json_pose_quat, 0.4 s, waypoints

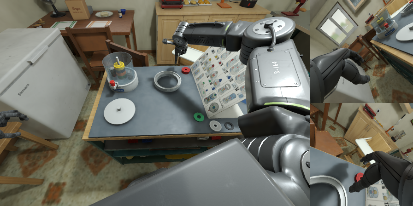R 660 -388 131, 0 0 -100, 78 -63 0, 76, tips 13 -5 105, 20 83 106, 6 83 105, -8 34 55, -18 33 50. L 457 350 159, 28 -12 -95, -87 39 -31, 40, tips 13 -13 104, 20 -66 105, 5 -65 105, -8 -34 56, -18 -32 50. Base. Head -22 54. Camera 121 -27 533, 55 -22 -81, -37 -93 0
{"right": {"position": [0.660, -0.388, 0.131], "rotation": [0.001, -0.902, -0.432, 0.001], "gripper": 0.076, "thumb": [0.013, -0.005, 0.105], "index": [0.020, 0.083, 0.106], "middle": [0.006, 0.083, 0.105], "ring": [-0.008, 0.034, 0.055], "little": [-0.018, 0.033, 0.050]}, "left": {"position": [0.457, 0.350, 0.159], "rotation": [0.086, -0.539, 0.828, -0.131], "gripper": 0.040, "thumb": [0.013, -0.013, 0.104], "index": [0.020, -0.066, 0.105], "middle": [0.005, -0.065, 0.105], "ring": [-0.008, -0.034, 0.056], "little": [-0.018, -0.032, 0.050]}, "base": [0.000, 0.000, 0.000], "head": [-0.379, 0.937]}

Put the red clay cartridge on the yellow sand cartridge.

{"right": {"position": [0.649, -0.471, 0.081], "rotation": [-0.002, -0.938, -0.347, 0.002], "thumb": [0.013, -0.005, 0.104], "middle": [0.006, 0.084, 0.106]}, "left": {"middle": [0.005, -0.066, 0.106], "ring": [-0.008, -0.034, 0.055], "little": [-0.017, -0.032, 0.050]}}
